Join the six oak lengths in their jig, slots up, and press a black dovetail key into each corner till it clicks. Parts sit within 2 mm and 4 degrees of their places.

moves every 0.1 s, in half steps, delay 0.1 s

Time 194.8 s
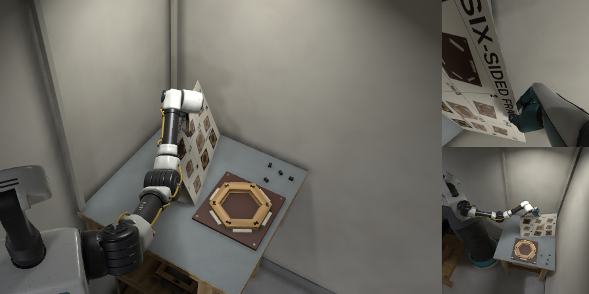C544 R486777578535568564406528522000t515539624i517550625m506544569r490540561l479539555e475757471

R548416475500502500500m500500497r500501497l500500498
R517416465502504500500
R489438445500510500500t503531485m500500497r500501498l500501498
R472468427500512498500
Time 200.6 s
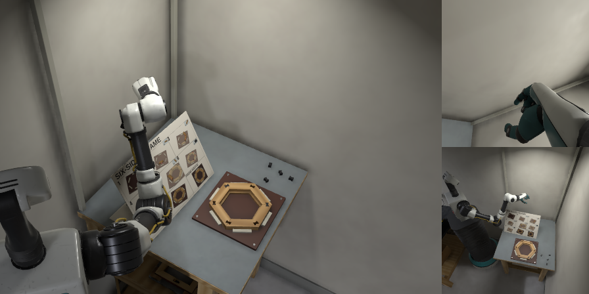C544 R455739555514575565444452568028t515517624i515577625m506543574r490541566l479539559e468776461

R507448514511514535500
R507450514509514536500
R509448514509514536500
R507448514509514536500
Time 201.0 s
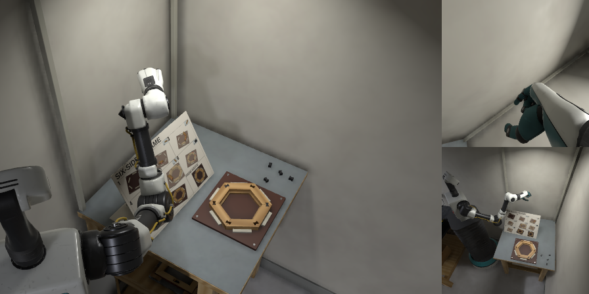C544 R456730559503572570464436568028t515517624i515577625m506543574r490541566l479539559e469774463

R510450512509512536500
R508450512509512538500
R510452512509512536500
R509450514509514536500
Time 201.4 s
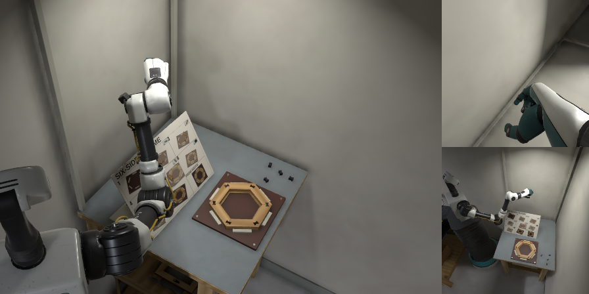C544 R458721562493568573484427567028t515517624i515577625m506543574r490541566l479539559e469771465

R511450515509512536500
R512450513509512538500
R512450511509512538500
R508458510508510532500
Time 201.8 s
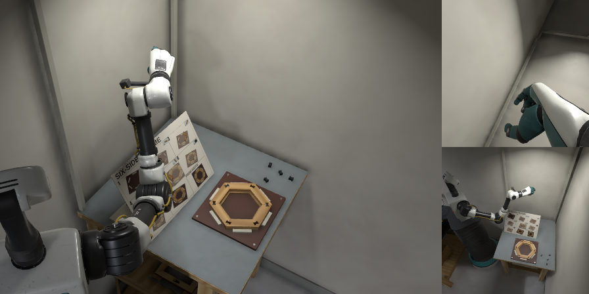C544 R460711566482560578512422562028t515517624i515577625m506543574r490541566l479539559e467767468

R507466507506508524500
R504478503503504515500
hold
hold
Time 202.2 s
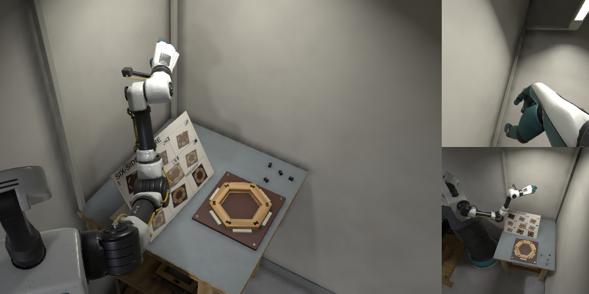C544 R462705568476553581529424558028t515517624i515577625m506543574r490541566l479539559e466764469

hold
R499500496
R498510498e502514498
R498526498e502530500
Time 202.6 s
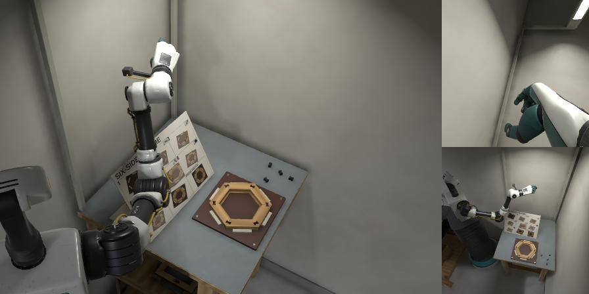C544 R462705568475553581530424558028t515517624i515577625m506543574r490541566l479539559e466764469

R496544497e502548500
R498554498e504558499
R498558498e507560497
R498552498e506556499
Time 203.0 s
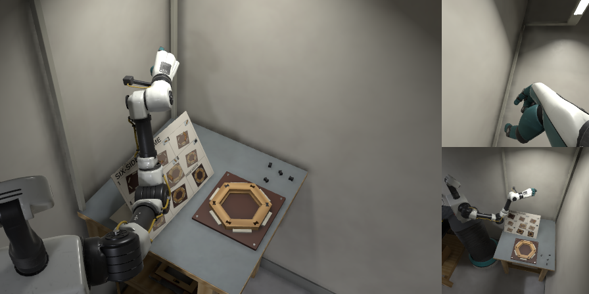C544 R462715568476553581529424558028t515517624i515577625m506543574r490541566l479539559e466772469

R497546495e504552501
R497542495e504548503
R496542497e504548503
R498542498e505546505
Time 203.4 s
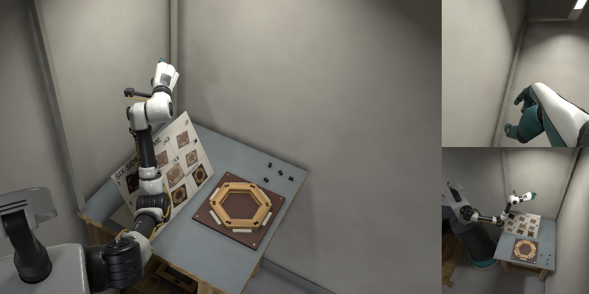C544 R461725568476553581529424558028t515517624i515577625m506543574r490541566l479539559e466783469

R499538496e505546505
R499542496e505548505
R499536496e505546507
R499530496e502542511
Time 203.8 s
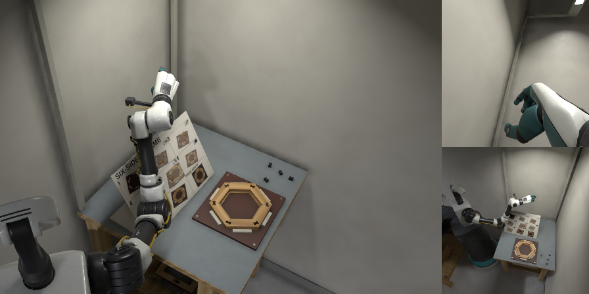C544 R462734568476553581529424558028t515517624i515577625m506543574r490541566l479539559e467793470

Re502526511
hold
R499492494
hold
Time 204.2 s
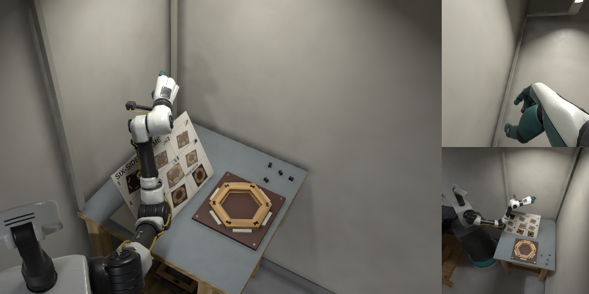C544 R462737568476552582529424558028t515517624i515577625m506543574r490541566l479539559e466798472

hold
hold
hold
B499498501
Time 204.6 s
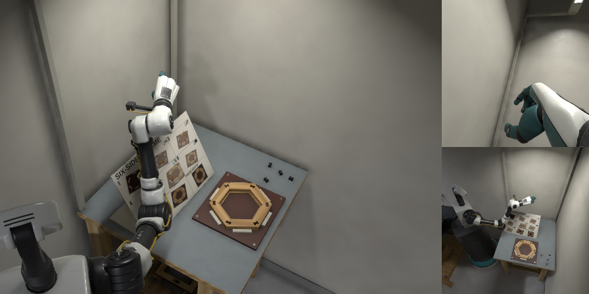C544 R462737568476552582529424558028t515517624i515577625m506543574r490541566l479539559e467798472

R496498497 B496495503
B493492505
B491489507
B488485509
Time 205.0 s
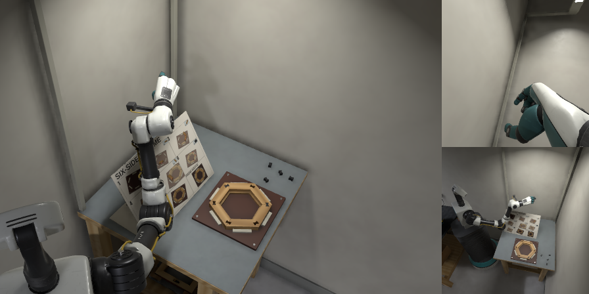C544 R462737567475553581529424558028t515517624i515577625m506543574r490541566l479539559e468798471

B485481512
B483478513
B481475515
B478472517
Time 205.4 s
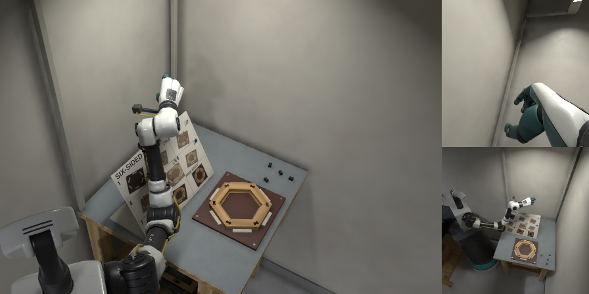C544 R466737565472553580527424559028t515517624i515577625m506543574r490541566l479539559e474798470

B476469519
B474467520
B473465521
B472464522
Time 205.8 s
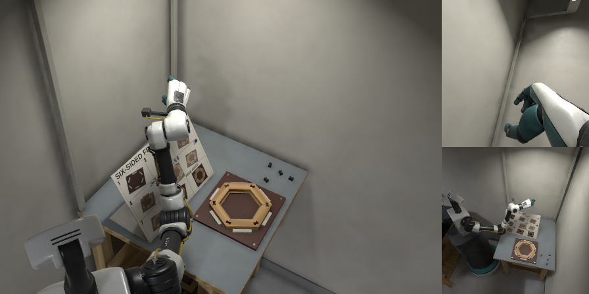C544 R471737562468553579524424561028t515517624i515577625m506543574r490541566l479539559e484798467

B471462523
B469460524
B469460524
B469459524
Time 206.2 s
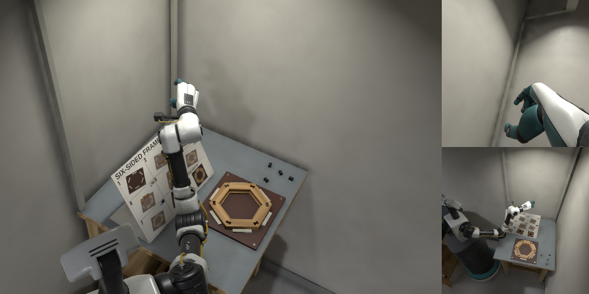C544 R477737559462553576519424562028t515517624i515577625m506543574r490541566l479539559e497798465

B469459524
B468459525
B469460525
B469460524
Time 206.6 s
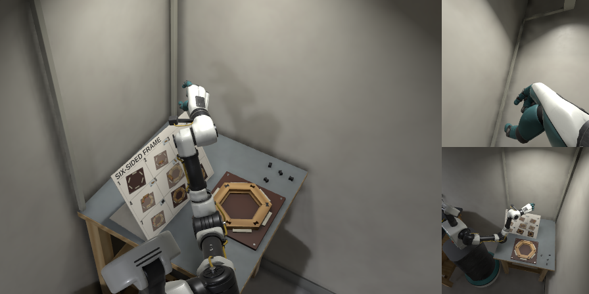C544 R485737556457553573515424563028t515517624i515577625m506543574r490541566l479539559e511798464

B469460524
B471462523
B472464522
B473466521
